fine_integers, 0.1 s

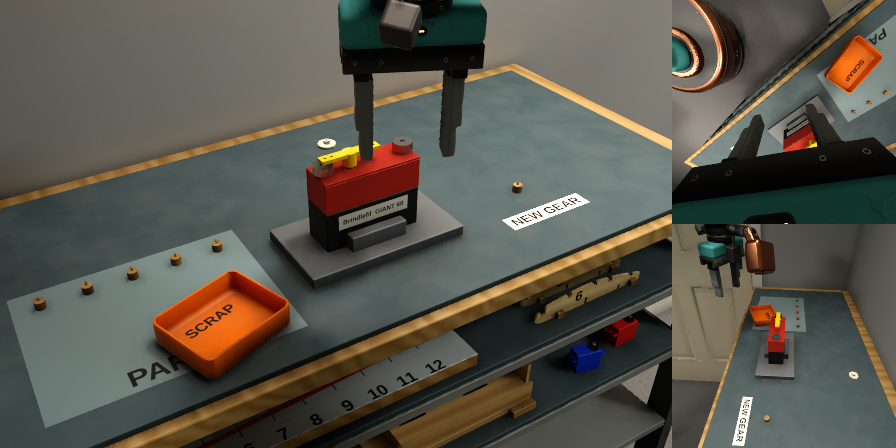R 494 446 213, -1 0 -100, 40 91 0, 60. Camera 6 755 520, 74 -36 -56, -45 -89 -2
49364,44556,21340,-6487,-30677,17,5951

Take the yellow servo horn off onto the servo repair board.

54460,43865,20377,-13835,-28131,17,5951
